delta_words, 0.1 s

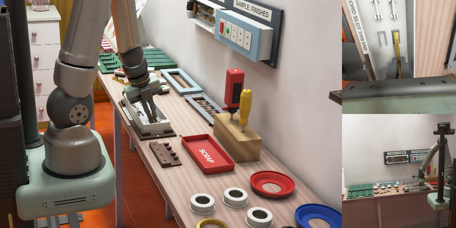R -45 588 1326, 29 95 10, 90 -31 30, 7. Base. Camera 619, 1 40 92, 100 -3 0

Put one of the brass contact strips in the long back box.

R right 1 down 1 near 1 tipnear 2 tipleft 6 close 7 B500500500
